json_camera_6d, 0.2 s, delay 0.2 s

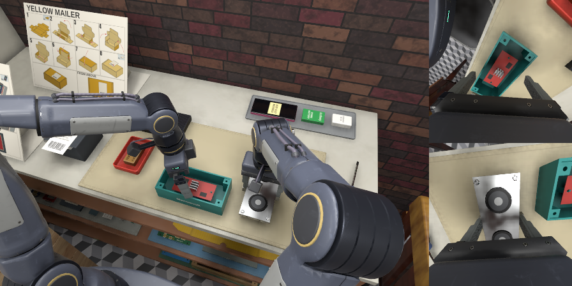R 130 121 790, 4 62 78, -95 -23 23, 80. L -74 83 762, 18 64 75, -13 -74 66, 110. Base. Camera 1542, -4 -61 -79
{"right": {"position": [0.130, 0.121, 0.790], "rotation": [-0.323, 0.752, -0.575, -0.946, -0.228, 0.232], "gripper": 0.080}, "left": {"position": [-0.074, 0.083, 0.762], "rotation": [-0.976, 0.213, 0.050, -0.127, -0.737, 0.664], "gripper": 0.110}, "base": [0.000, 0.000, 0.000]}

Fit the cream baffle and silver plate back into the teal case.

{"right": {"position": [0.130, 0.118, 0.786], "rotation": [-0.322, 0.752, -0.575, -0.946, -0.228, 0.232], "gripper": 0.071}, "left": {"position": [-0.086, 0.080, 0.765], "rotation": [-0.885, 0.457, -0.094, -0.387, -0.607, 0.694], "gripper": 0.110}, "base": [0.000, 0.000, 0.000]}
